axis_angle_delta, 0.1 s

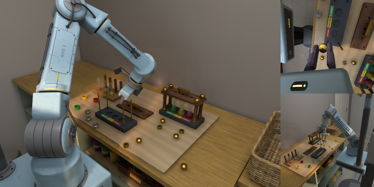R 431 74 177, -17 48 -86, 94 34 0, 23. Base. Camera -135 -514 614, 67 59 -45, 65 -76 -1

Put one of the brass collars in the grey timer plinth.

position: -0.1 0.2 -0.9; rotation: -0.29 -0.95 -0.10 0.2; gripper: 0.0
base: 0.0 0.0 0.0
